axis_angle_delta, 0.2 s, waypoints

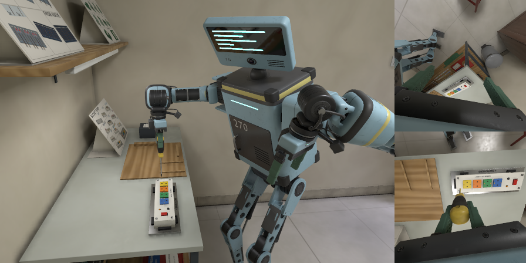R 441 -203 242, 0 1 -100, 24 97 1, 31. L 341 401 363, 5 -25 -97, 98 18 0, 110. Base. Camera 881 819 715, -49 -79 -35, -85 52 2

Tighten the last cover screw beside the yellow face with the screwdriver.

right position: 0.5 -0.1 0.0; rotation: 0.00 -0.02 1.00 23.8; gripper: 2.2
left position: 0.0 0.0 0.0
base: 0.0 0.0 0.0
